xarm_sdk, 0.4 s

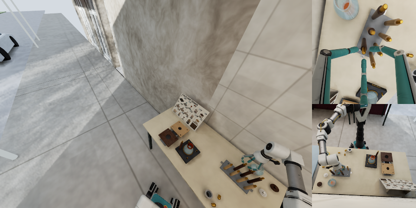R 643 -481 203, 0 0 -100, -86 51 0, 35, tips 0 -24 200, 21 12 200, -21 12 200. Base. Camera 59 30 1150, 61 36 -71, 50 -87 -1
arm.set_servo_cartesian([643.0, -480.9, 203.4, -179.8, 0.0, -120.4])
arm.set_gripper_position(169)
arm.move_thumb(0.0, -23.8, 199.5)
arm.move_index(20.8, 11.6, 199.9)
arm.move_middle(-20.8, 11.6, 199.9)
base.move(0.0, 0.0, 0.0)

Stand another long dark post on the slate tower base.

arm.set_servo_cartesian([643.5, -480.4, 154.7, -179.8, 0.1, -120.5])
arm.move_thumb(0.0, -23.6, 199.6)
arm.move_index(20.7, 11.6, 199.9)
arm.move_middle(-20.8, 11.5, 200.0)
base.move(0.0, 0.1, 0.0)
